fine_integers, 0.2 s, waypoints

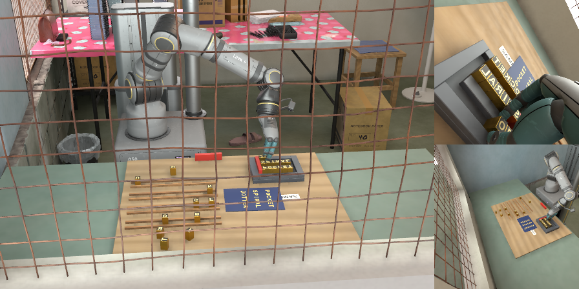R 344 349 48, 0 -18 -98, 100 -1 1, 8, tips 13 25 104, 13 54 105, 5 37 53. Base. Camera 1624 114 743, -89 7 -45, 8 100 -1
34363,34909,4763,21426,21101,-1826,815,1263,2474,10422,1307,5360,10543,539,3739,5281,0,0,0

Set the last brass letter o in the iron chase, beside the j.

34347,34874,5203,21428,21100,-1823,883,1273,2443,10424,1302,5536,10548,532,3739,5346,-3,3,0
